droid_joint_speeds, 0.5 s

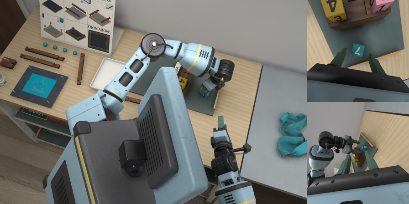R joints 108 25 -82 112 38 -35 -71, 527 111 184, 45 83 -34, 23 -47 -85, 42. L joints 139 37 -122 80 -81 85 -32, 584 335 83, -9 25 -96, 94 34 0, 66. Torso joints 347. Base. Camera 112 -260 1295, 15 45 -88, 94 -35 -2

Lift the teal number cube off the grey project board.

[0.00, 0.00, 0.00, 0.00, 0.00, 0.00, 0.00, 0.62, -0.13, 0.00, -0.03, -0.01, -0.08, -0.11, 0.02, 0.53, 0.000, 0.000, 0.000, 0.000]
